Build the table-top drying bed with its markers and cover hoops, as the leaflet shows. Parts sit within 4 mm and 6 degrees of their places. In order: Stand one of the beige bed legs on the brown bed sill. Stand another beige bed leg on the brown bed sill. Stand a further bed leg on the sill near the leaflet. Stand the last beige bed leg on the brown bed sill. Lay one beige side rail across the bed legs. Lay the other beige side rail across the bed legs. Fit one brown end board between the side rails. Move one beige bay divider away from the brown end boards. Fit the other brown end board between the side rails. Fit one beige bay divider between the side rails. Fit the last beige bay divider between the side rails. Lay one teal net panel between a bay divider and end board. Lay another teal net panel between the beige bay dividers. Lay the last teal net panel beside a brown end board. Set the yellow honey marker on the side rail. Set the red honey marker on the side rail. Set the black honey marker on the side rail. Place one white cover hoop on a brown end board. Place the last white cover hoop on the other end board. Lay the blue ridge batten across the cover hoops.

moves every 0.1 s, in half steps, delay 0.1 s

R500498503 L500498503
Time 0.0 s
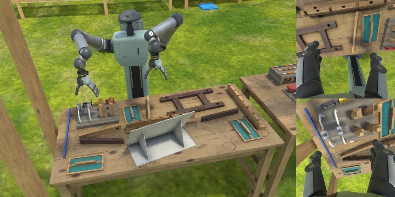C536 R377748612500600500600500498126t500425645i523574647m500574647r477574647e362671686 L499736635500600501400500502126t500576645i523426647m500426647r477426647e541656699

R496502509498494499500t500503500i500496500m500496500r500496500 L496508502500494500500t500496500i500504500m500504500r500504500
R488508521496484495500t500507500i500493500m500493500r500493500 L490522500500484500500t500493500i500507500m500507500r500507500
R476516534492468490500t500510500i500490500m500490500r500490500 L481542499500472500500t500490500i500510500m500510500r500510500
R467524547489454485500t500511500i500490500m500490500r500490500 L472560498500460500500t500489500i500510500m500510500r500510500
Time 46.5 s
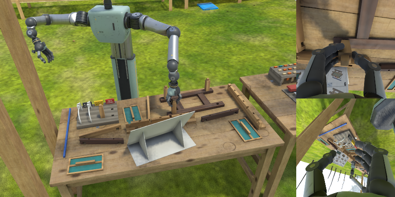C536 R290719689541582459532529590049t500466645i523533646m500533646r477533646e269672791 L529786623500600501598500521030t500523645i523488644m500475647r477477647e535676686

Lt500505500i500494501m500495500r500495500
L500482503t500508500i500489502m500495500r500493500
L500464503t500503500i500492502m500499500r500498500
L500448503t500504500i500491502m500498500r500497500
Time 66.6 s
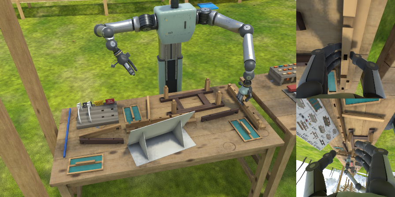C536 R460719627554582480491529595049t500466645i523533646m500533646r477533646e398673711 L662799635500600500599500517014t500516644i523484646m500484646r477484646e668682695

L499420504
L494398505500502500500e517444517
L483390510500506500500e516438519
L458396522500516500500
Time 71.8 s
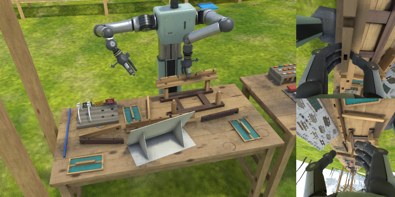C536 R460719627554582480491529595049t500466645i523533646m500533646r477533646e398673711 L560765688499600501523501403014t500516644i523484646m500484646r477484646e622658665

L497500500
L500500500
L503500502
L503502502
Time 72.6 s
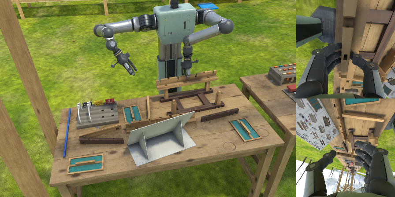C536 R460719627554582480491529595049t500466645i523533646m500533646r477533646e398673711 L560768688498600501523501403014t500516644i523484646m500484646r477484646e621660664

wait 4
Lm500516493
hold
hold
L500500503t500486494i500509497m500508497r500509497
Lt500499500i500501500m500500501r500501500
Lt500501500i500499500m500499500r500499500
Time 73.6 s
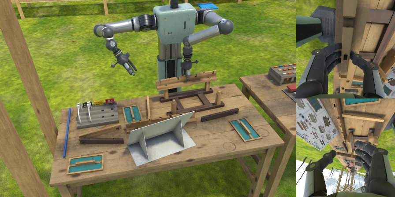C536 R460719627554582480491529595049t500466645i523533646m500533646r477533646e398673711 L560769688499600501523501403015t500517644i523484646m500484646r477484646e621661664

hold
Lt500500499i500499500m500499500r500499500
Lt500501500i500499500m500499500r500499500
Lt500503500i500496500m500496500r500496500
Lt500503500
R504500501503504500500t500503500i500498500m500498500r500498500 L503492502i500498500m500498500r500498500
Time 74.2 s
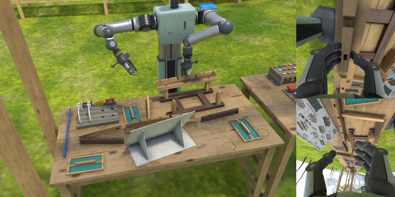C536 R460719627554582480491529595049t500466645i523533646m500533646r477533646e398673711 L560769688499600501523501403021t500520644i523480646m500481646r477481646e621661664

R510508497509512501500t500505500i500495500m500495500r500495500 L503476502t500502500i500499500m500499500r500499500
R517520493517524500500 L502460501t500504500i500498500m500498500r500497500
R526532487526538501500t500502500i500499500m500499500r500499500 L502450501t500505501i500496500m500496500r500496500
R532542483533550501500t500510497i500495499m500495499r500495499 L511450498499500502500e520454514
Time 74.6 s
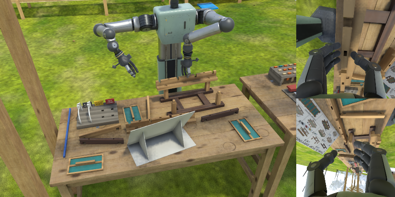C536 R462723626552583481504520598042t500469645i523529646m500529646r477529646e399671709 L560763687499600500523501403027t500523644i523478646m500478646r477478647e622658665

R535548478536560501500t500502500i500498500m500498500r500498500 L535458485497500505500
R538552478539566500500t500507499i500496500m500496500r500496500 L560464471494500508500r500499500
R542552476538568502500t500498501i500500501m500500501r500500501 L583464458493502510500t500501500
R542554476537568504500 L598464452489502512500
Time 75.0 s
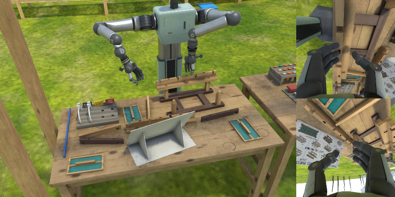C536 R469734620544589484546493588034t500474644i523526646m500526646r477526646e402664699 L569754682494600497523499403033t500526645i523475646m500475646r477475647e634649670

R541552477534568504500 L601464451489502512500
R538552478532570503500 L602462452489502512500
R535552478529570504500 L603460455488500514500e615508635
R536554477528572505500 L605458462486500512500e598514642
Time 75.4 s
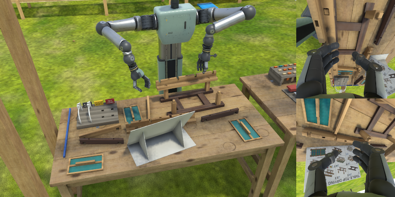C536 R478746615534593488583476550037t500472645i523527647m500527647r477527647e409659684 L591746671485598489522493403033t500526645i523475646m500475646r477475647e664648693

R539552476527572507500 L607458470486502512500e579528644
R539552476525572506500 L609458477488502514500e562540641
R537550475521572508500 L612458484487502515500e544544639
R536552477520574509500 L610456490485502514500
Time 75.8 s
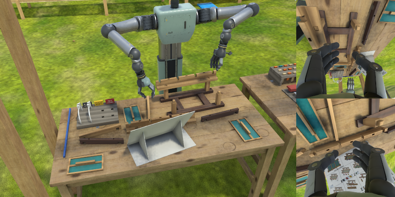C536 R486759609524597492597476495037t500472645i523527647m500527647r477527647e421658668 L614737663475595480522486404033t500526645i523475646m500475646r477475647e683654725

R537554475519574508500 L610454497485502514500
R537554475516574509500 L609456501485502514500
R536554477513576509500 L608456503485502514500
R536552477512574511500 L600458507486502512500
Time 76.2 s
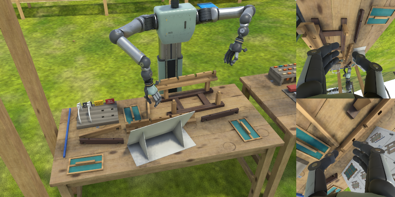C536 R494771603513599495580486441037t500472645i523527647m500527647r477527647e436664655 L638727662464588470523477405033t500526645i523475646m500475646r477475647e687665752

R534552475512574511500 L585462508488502511500
R534550475508570510500e580540466 L564470506491500509500
R529544479505562511500e573536476 L543480506494500505500
R522532483504548508500e560530484 L521488505
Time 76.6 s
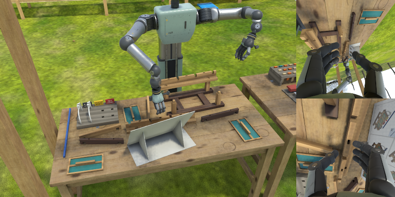C536 R502783598504600499539497408037t500472645i523527647m500527647r477527647e452674647 L656720663457582464525472407033t500526645i523475646m500475646r477475647e686671762

R514522490501534506500e544520490 L507492505
R505512496500520503500 L498496503500500500500
R500504500
hold
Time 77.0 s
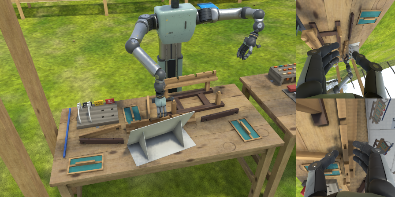C536 R505787596500600500517500401037t500472645i523527647m500527647r477527647e462678644 L658719663456582463525471407033t500526645i523475646m500475646r477475647e686672763

hold
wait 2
R494500501 L496498499
hold
hold
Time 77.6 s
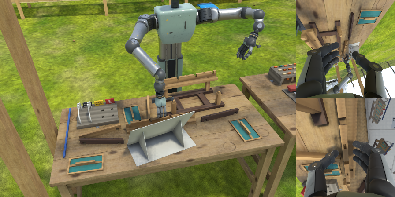C536 R505787596500600500517500402037t500472645i523527647m500527647r477527647e462678644 L658719663456582463525471407033t500526645i523475646m500475646r477475647e686672763

hold
R497516505
R495534507498500499500
R497544505
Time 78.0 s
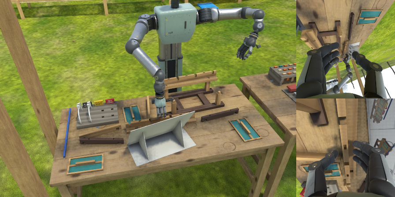C536 R504790596500600500517500402037t500472645i523527647m500527647r477527647e462679644 L658719663456582463525471407033t500526645i523475646m500475646r477475647e686672763

R497544500t500501501i500498500m500498500r500498500
R499538502t500505501i500494500m500494500r500494500
R499526502t500508500i500491500m500491500r500491500
R498512503t500511500i500489500m500489500r500489500
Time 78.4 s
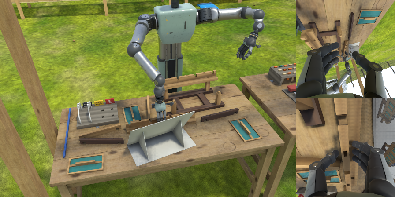C536 R504799596500600500517500402032t500474645i523523647m500523647r477523647e464685645 L658719663456582463525471407033t500526645i523475646m500475646r477475647e686672763

Rt500506500i500499500m500499500r500499500
Rt500509497i500495498m500495498r500495498
Rt500518492i500490496m500490496r500490496
Rt500527485i500484494m500484494r500484494
R497498500t500527485i500484494m500484494r500484494
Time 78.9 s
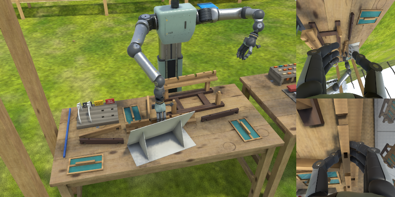C536 R504800596500600500517499402015t500484644i523516646m500516646r477516646e464686645 L658719663456582463525471407033t500526645i523475646m500475646r477475647e686672763

Rt500527485
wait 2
R499482502
R499464502
R499440502
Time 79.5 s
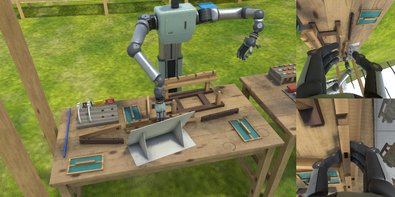C536 R504798596500600500517500402014t500484643i523516646m500516646r477516646e464686645 L658719663456582463525471407033t500526645i523475646m500475646r477475647e686672763

R496416502e480452498
R499392502e481436496
R499376502e480432498
R500370503e480430503 L498498503
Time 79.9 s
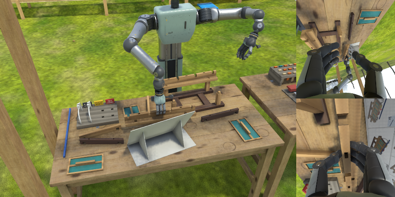C536 R504780596500600499518499402014t500485643i523516646m500516646r477516646e459676645 L658719663456582463525471407033t500526645i523475646m500475646r477475647e686672763

R500368503500498500500e492420504
R505368506502490501500e507408505
R513370509502478501500e517402507
R530380516500460500500t500525487i500483493m500484493r500484493e526402511
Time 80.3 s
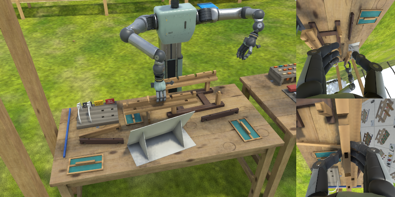C536 R505752597500600500523500403014t500485643i523516646m500516646r477516646e455658646 L658719663456582463525471407033t500526645i523475646m500475646r477475647e686672763

R544392521501442498500e536412511
R550418526503430500500e541436507
R555442526502424501500e547454503
R556462528502424501500e548466502
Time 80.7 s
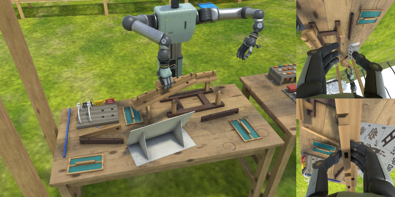C536 R515732601500600501563500423014t500485643i523516646m500516646r477516646e461640649 L658719663456582463525471407033t500526645i523475646m500475646r477475647e686672763

R558466526501424498500e548470502
R556468528501422498500e547470503
R555468529501422498500e548470505
R558466529502422497500e551472507
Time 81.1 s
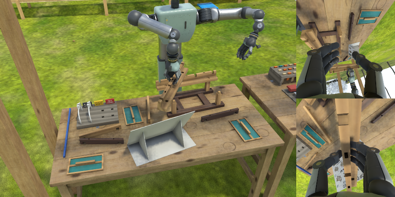C536 R528725607499600501595501470014t500485643i523516646m500516646r477516646e470633650 L658719663456582463525471407033t500526645i523475646m500475646r477475647e686672763

R558466529502422497500e552472510
R558466526501422498500e555472512
R555468526501424498500
R556468528502422497500
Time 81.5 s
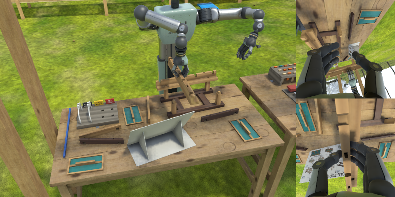C536 R541719612499600502596500528014t500485643i523516646m500516646r477516646e480626652 L658719663456582463525471407033t500526645i523475646m500475646r477475647e686672763

R558466529502422497500
R558466529502422497500
R556468528502422497500
R556468528502422497500
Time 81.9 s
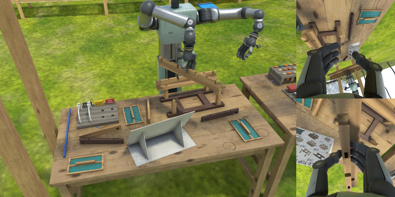C536 R555713618499600503564498577014t500485643i523516646m500516646r477516646e491621656 L658719663456582463525471407033t500526645i523475646m500475646r477475647e686672763

R555470526502424497500
R556482528502422497500
R552502527502426497500
R546536525502436497500
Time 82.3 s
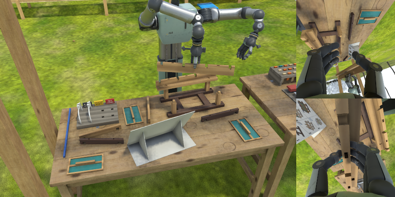C536 R568709623499600504511496599014t500485643i523516646m500516646r477516646e503616661 L658719663456582463525471407033t500526645i523475646m500475646r477475647e686672763

R536570518502448497500
R522600511502466497500t500524488m500483493r500483493e537548479
R508614506501484498500
R499624504500494500500e519580459
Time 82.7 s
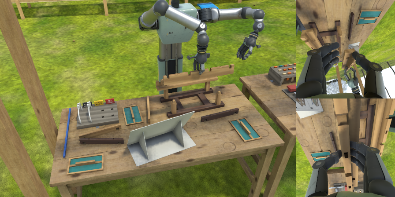C536 R575727627499600506477494597014t500484643i523516646m500516646r477516646e512622660 L658719663456582463525471407033t500526645i523475646m500475646r477475647e686672763

R498622503498498499500e513592458
R498604503e508590464
R496584502
R495556504
